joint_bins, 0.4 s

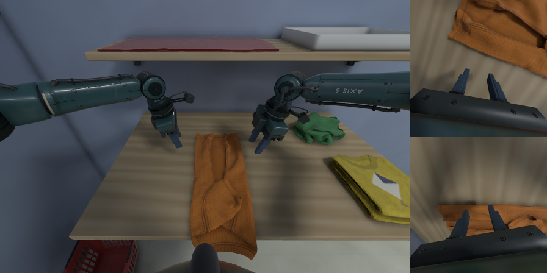R joints 111 40 -115 94 -71 66 -52, 513 -168 861, 9 20 -98, -98 -15 -12, 43. L joints 99 30 -100 85 99 -70 -28, 546 93 857, 14 -22 -97, -98 -16 -11, 41. Torso joints 265. Base. Head 0 38. Camera 116 0 1206, 79 0 -62, 0 -100 0

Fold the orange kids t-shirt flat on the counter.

124 122 129 112 133 128 138 100 128 128 128 128 128 128 128 95 128 128 128 128 128 128
